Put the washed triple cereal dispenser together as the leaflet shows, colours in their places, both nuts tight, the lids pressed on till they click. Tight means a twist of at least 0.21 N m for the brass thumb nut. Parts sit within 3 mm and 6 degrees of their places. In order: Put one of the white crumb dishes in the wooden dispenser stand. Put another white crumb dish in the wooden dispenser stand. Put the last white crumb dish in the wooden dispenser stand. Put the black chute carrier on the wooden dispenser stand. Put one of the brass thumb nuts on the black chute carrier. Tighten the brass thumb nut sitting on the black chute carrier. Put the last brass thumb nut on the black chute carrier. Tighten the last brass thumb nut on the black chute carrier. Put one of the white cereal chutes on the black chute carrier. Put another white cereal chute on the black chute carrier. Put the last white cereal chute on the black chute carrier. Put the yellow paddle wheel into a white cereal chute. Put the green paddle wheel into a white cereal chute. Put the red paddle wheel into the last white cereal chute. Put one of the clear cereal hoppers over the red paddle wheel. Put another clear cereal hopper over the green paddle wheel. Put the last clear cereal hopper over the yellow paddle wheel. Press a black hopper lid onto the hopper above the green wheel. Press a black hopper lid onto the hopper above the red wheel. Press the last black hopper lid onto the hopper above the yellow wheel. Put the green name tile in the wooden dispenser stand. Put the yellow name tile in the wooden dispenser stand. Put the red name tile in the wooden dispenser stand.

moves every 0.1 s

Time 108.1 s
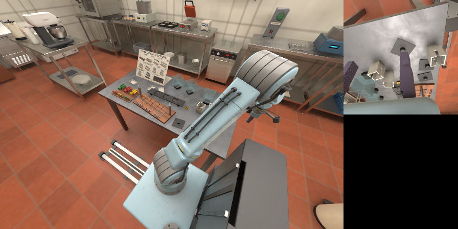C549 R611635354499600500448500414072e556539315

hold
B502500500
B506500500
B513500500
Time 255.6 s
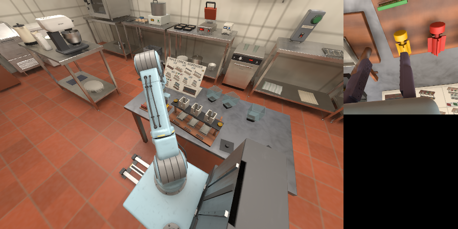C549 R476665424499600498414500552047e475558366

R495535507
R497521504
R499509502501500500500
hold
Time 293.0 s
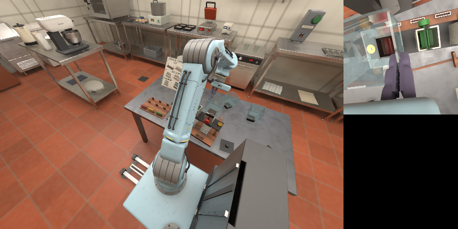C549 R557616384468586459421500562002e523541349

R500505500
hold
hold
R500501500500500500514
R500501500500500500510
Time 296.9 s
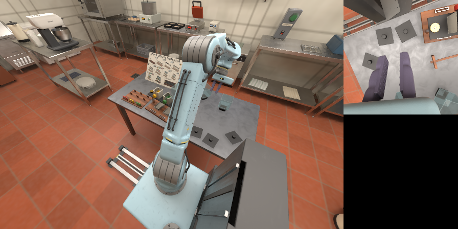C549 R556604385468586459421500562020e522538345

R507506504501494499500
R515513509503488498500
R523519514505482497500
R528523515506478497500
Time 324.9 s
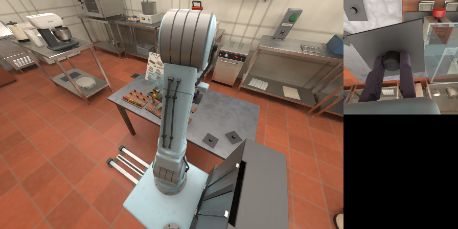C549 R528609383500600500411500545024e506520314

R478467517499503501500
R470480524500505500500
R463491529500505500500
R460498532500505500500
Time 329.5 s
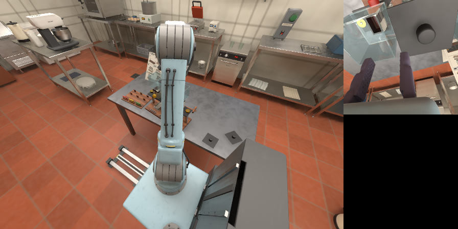C549 R504603415500600500426500567042e501529338

R548507474500506500500
R548507475499506500500
R548507475499507500500
R546511476500506500500
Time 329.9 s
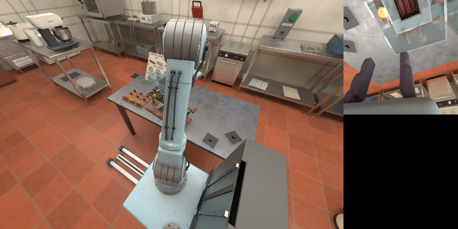C549 R525606405500600500433500574042e507526331

R544517476500505500500
R542525478500506500500e518501497
R540531479500505500500
R538534480500505500500
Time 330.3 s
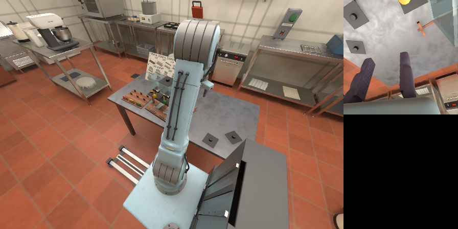C549 R543618395500600500439500579042e514526329

R536535481500505500500
R536535481500505499500
R537536481500505499500
R536535481500505500500
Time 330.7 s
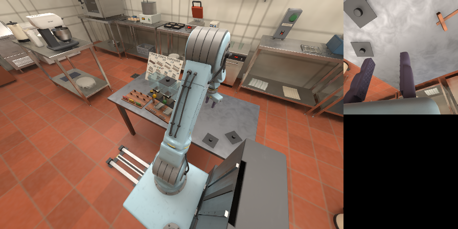C549 R559633387500600500445500584042e522530333

R537535480500505500500
R537535481500504500500
R536535481500504500500
R536534481500505499500e532519505
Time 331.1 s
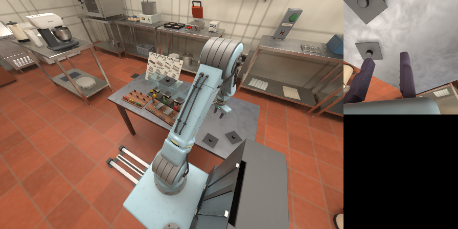C549 R575648379500600500451500587042e535537337

R536535480500505499500
R537536481500505500500
R536535482500505500500
R537535480500505500500
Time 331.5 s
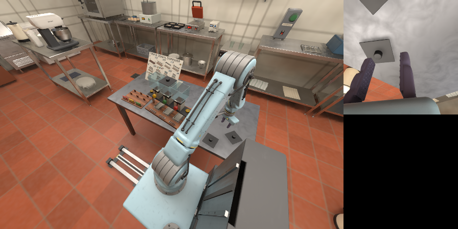C549 R590664371500600500457500590042e549547339

R537535480500505499500
R535534481500505499500
R533532483500504500500
R527525486500503500500
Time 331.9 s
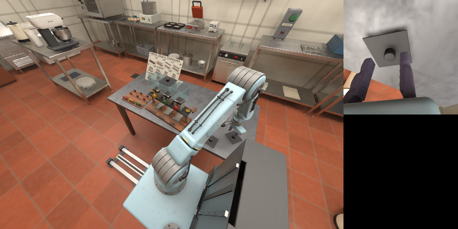C549 R605678363500600500463500593042e563559338

R518518490500502500500
R509509495
R503503498500501499500
hold
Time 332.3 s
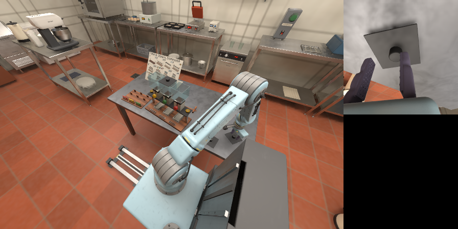C549 R609682361500600500465500594042e568564337

hold
R508504504
R515510507
R512517505500501501500
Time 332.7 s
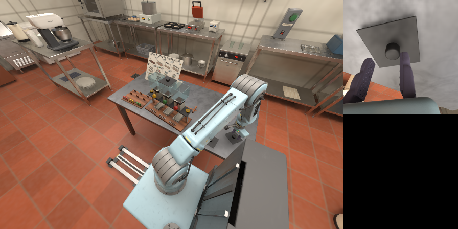C549 R613685363500600500465500594042e569567338

R505519501
R502516499
R501511498
R500506499
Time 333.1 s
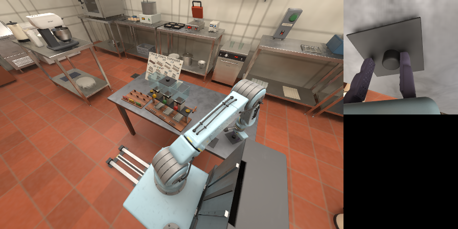C549 R614691362500600500466500594042e573573339

hold
R500500500
R500500500500500500460
R500500500500500500460
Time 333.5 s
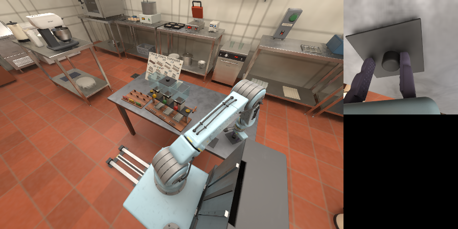C549 R614691362500600500466500594038e573573339

R500500500500500500460
hold
hold
hold
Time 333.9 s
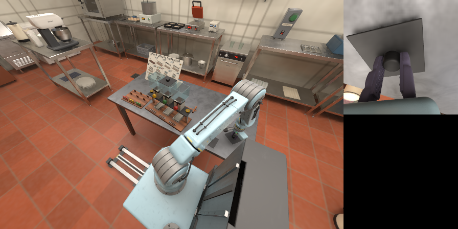C549 R614691362500600500466500594024e573573339

hold
hold
R495490502500499500500
R489480504500498500500
R479471507500497500500
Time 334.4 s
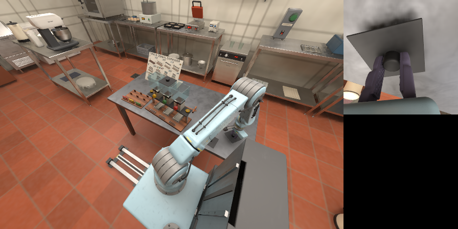C549 R611687363500600500465500593024e570569339

R471468510500496500500
R466464512500495500500
R464464512500495500500
R463463512500495501500
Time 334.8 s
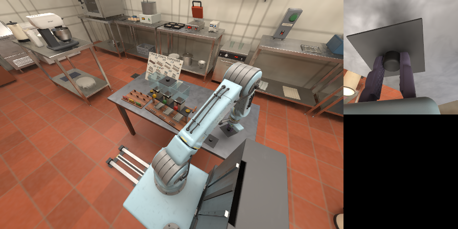C549 R597672368500600500458500591024e558555340

R463463513500494501500e469469494
R464463513500494500500e468470493
R464463512500495500500e467473493
R463463513500495500500e466474491
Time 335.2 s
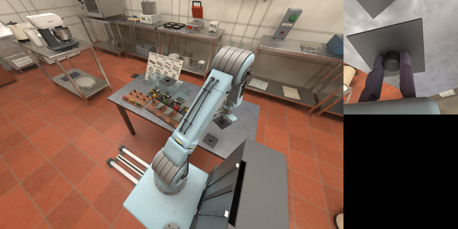C549 R582656373500600500451500587024e543542337

R463463513499495501500
R464463513499494501500
R464463512500495500500
R464463512500495500500
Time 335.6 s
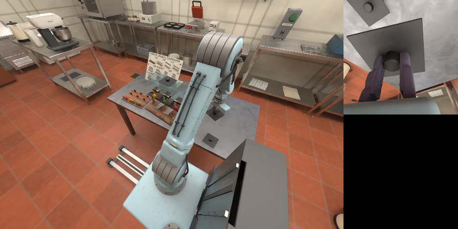C549 R565639378500600500445500583024e529532332

R464463513500494500500
R464463514500494500500
R463463513500495500500
R464463513500495501500
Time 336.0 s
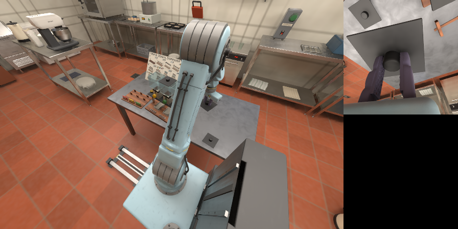C549 R550623384500600500438500578024e517525325

R464464512500495501500
R463464512500495500500
R461467513500494500500
R458475515500494500500
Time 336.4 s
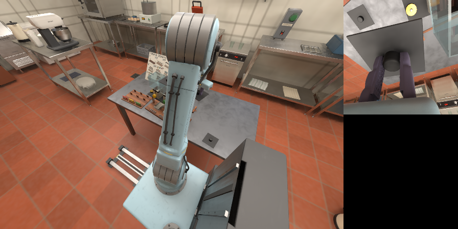C549 R533608389500600500432500573024e509521319

R454485517500493500500
R452495517500493501500
R454502516500493501500e494503510
R464504513500495500500
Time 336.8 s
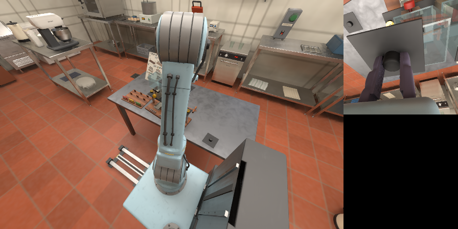C549 R513604396500600500425500566024e504522321

R476503509500497500500
R486502504500498500500
hold
hold
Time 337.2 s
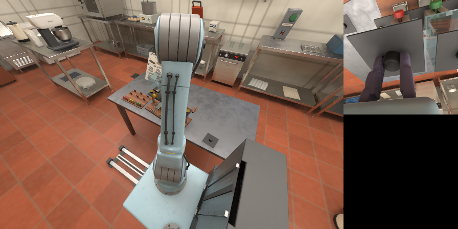C549 R506605398500600500423500563024e503522323

hold
hold
hold
R505501510
R508502519
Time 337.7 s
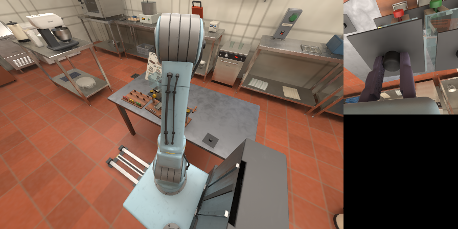C549 R507605400500600500423500563024e503523325

R509502520
R507502515
R504503508
R502505503
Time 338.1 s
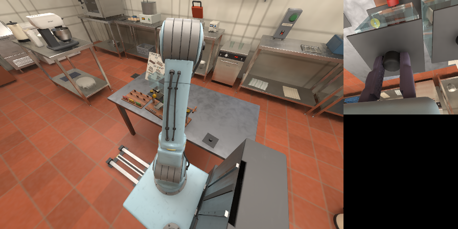C549 R510607406500600500423500563024e505526330

R500506500
R500507500
R500507500
R500507500
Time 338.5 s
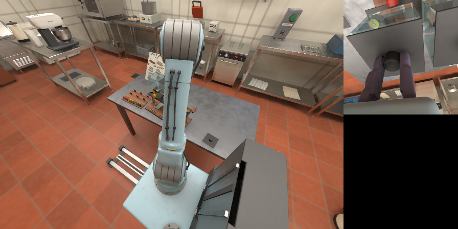C549 R510609406500600500423500563024e505526331

R500507500
R500507500
R500507500
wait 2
R500504500
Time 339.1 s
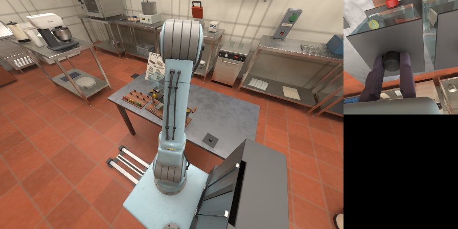C549 R510610406500600500423500563024e505526332

R500501500499499501514
R500500500499499501512
R500499500500500500500
hold
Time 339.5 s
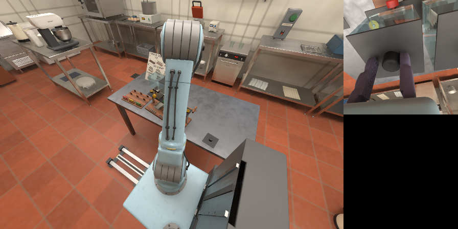C549 R510610406499600499422500563036e505526332

R500498500
R500494501
R499487501
R499479501
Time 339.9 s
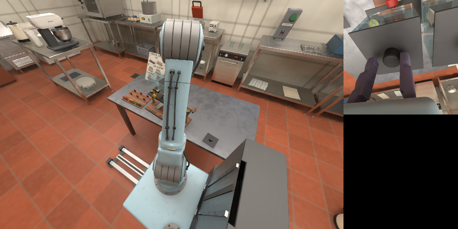C549 R510607406500600499422500563036e505526331

R502476499500502500506
R508484494500506500500
R515495487500512500500
R524505480500519500500
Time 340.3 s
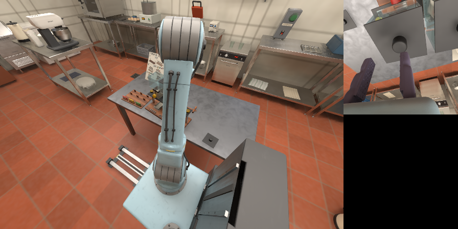C549 R513601404500600499429500570042e505524327

R531512474500524500500
R535521471500527500500
R534528471500527500500
R535532471500527500500
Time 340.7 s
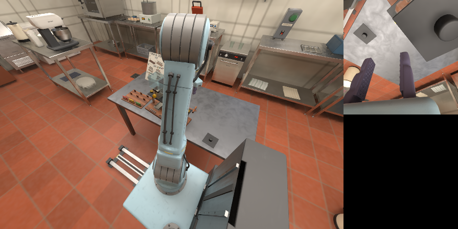C549 R527609392499600500460500592042e507522322

R534532472500526500500e512500498
R532534473500525500500
R531537474500524500500
R528541477500521499500
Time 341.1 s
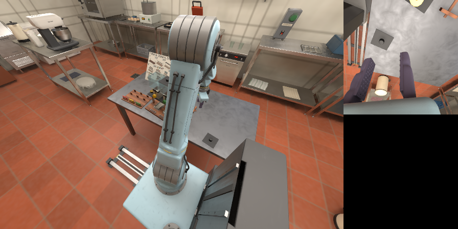C549 R542625380499600500498500600042e512523323

R524544480500518499500
R522546482500517500500
R521547482500517500500
R521547483500516500500
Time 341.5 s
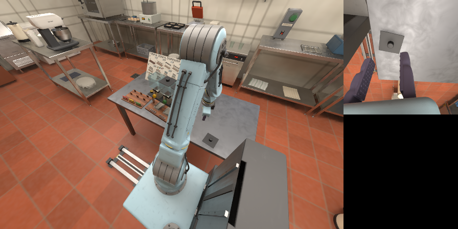C549 R552645372500600500525500597042e520529333

R521546483500516500500
R521547482500516500500
R521547483500516500500
R520547483500516500500
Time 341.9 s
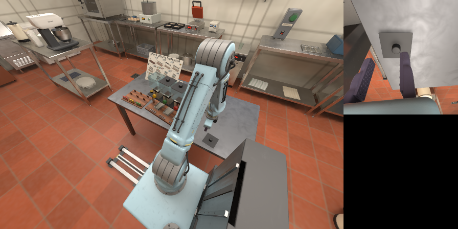C549 R561665365500600500547500588042e534540342

R519543484500515499500
R515534486500512499500
R510523491500508500500
R506513495
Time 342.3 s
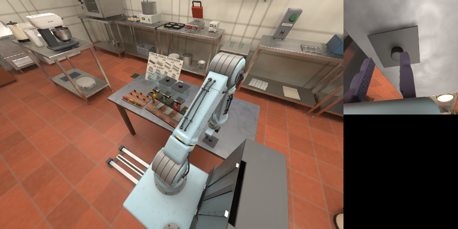C549 R568681359500600500563500578042e547551346

R502504499500501500500
hold
hold
R508505495
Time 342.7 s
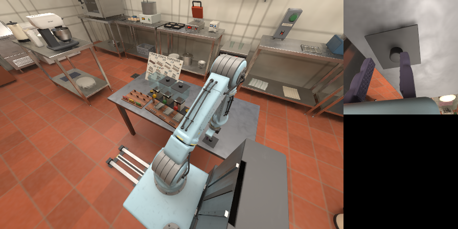C549 R568682359500600500563500577042e548552346

R514510490
R512515492
R505518496
R500517498
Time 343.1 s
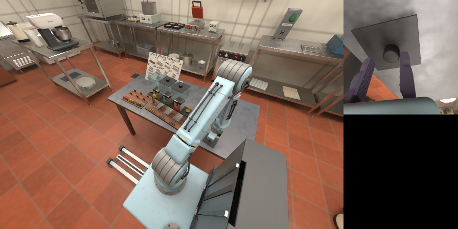C549 R573688356500600500563500577042e555557345

R499513498500501500500
R499506498
R499502499
hold
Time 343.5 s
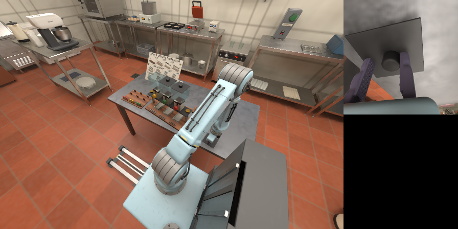C549 R572691355500600500564500577042e557560346

R500500500500500500460
R500500500500500500460
R500500500500500500461
hold
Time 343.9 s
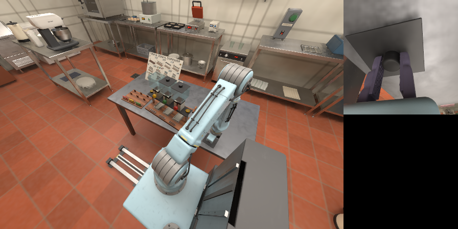C549 R572691355500600500564500577025e557560346

hold
hold
hold
hold
R497488503500498500500
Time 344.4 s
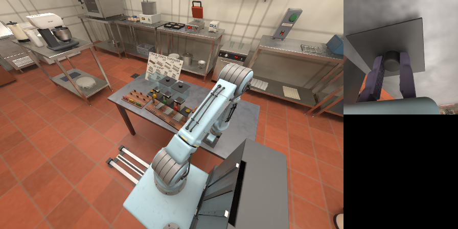C549 R572691355500600500564500577024e557560346

R493475506500497500500
R486464509500495500500e471470495
R482457513500492500500
R479454515500491501500
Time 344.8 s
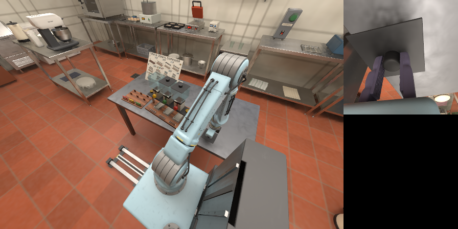C549 R567677359500600500558500582024e545548344

R478453516499491501500
R479453516499491500500
R479454516500491500500
R479453516500491500500
